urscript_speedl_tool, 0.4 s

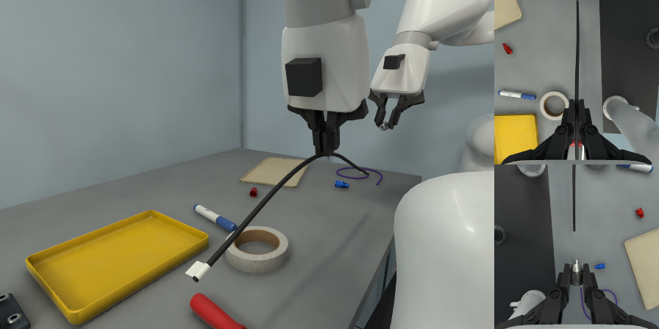R 316 58 615, -30 92 -23, -75 -8 65, 18. L 111 64 380, 20 93 30, 76 5 -65, 5. Camera 1115, 0 26 96, 100 0 0

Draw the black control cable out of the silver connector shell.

speedl(in_tool([0.000, 0.000, 0.000, 0.00, 0.00, 0.00]), a=5) # right
rq_move(254) # right
speedl(in_tool([0.000, 0.000, 0.000, 0.00, 0.00, 0.00]), a=5) # left
rq_move(254) # left
